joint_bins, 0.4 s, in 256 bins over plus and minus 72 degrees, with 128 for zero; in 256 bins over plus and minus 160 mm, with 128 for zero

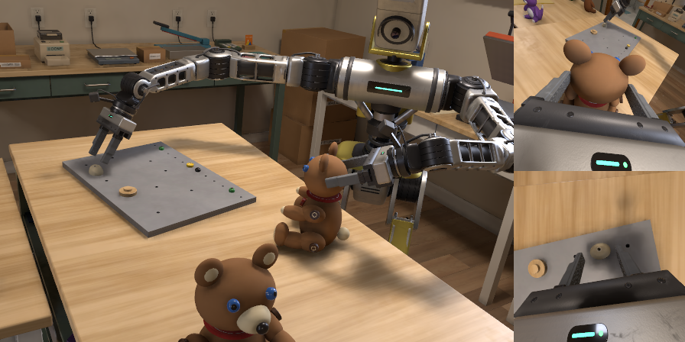R joints 95 82 -103 58 -91 52 10, 457 -708 65, 45 -28 -85, -53 -85 0, 57. L joints 78 19 -71 65 -51 61 -63, 537 -69 172, -9 -90 -42, -100 9 0, 99. Torso joints 359. Base. Camera 1607 17 625, -89 -22 -40, -28 96 8

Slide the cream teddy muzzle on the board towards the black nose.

126 126 128 125 130 126 127 133 128 128 128 128 128 128 128 208 128 128 128 128
